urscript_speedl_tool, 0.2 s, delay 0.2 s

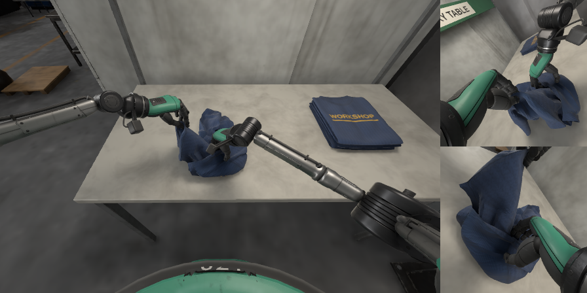R 5 525 405, 0 100 0, -53 0 85, 48, tips 15 16 124, 21 78 126, 4 78 125, -13 78 122, -28 81 109. L -121 396 425, 29 94 19, -77 34 -54, 0, tips 15 -41 125, 22 -54 126, 5 -51 127, -12 -47 122, -28 -49 109. Base. Head 0 48. Camera 595, 0 77 64, 100 0 0

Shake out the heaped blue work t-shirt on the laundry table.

speedl(in_tool([0.000, 0.000, 0.002, 0.00, 0.00, 0.00]), a=5) # right
rq_move(128) # right
set_thumb([0.000, 0.000, 0.000]) # right
set_index([0.000, 0.000, 0.000]) # right
set_middle([0.000, 0.000, 0.000]) # right
set_ring([0.000, 0.000, 0.000]) # right
set_little([0.000, 0.000, 0.000]) # right
speedl(in_tool([0.000, 0.000, 0.000, 0.00, 0.00, 0.00]), a=5) # left
rq_move(253) # left
set_thumb([0.000, 0.000, 0.000]) # left
set_index([0.000, 0.000, 0.000]) # left
set_middle([0.000, 0.000, 0.000]) # left
set_ring([0.000, 0.000, 0.000]) # left
set_little([0.000, 0.000, 0.000]) # left
set_base([0.000, 0.000, 0.00])
set_head([0.00, 0.00])
